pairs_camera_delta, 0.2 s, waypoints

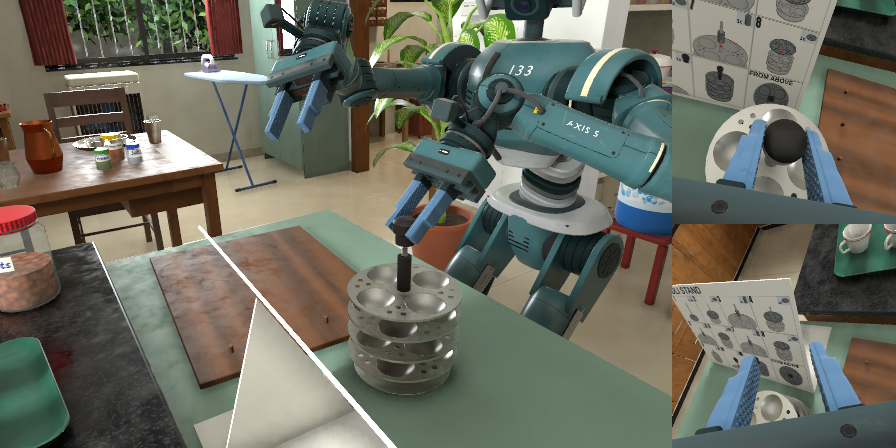R -61 -130 656, -24 84 -48, -82 9 57, 45. L 91 4 649, -59 80 -8, -52 -31 79, 32. Base. Camera 1270, -3 -92 -38

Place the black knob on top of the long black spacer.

R: position x=+0 y=+0 z=+0 | L: position x=+0 y=+3 z=+2 rotation rx=+0.0 ry=+0.1 rz=+0.0 grip=-32
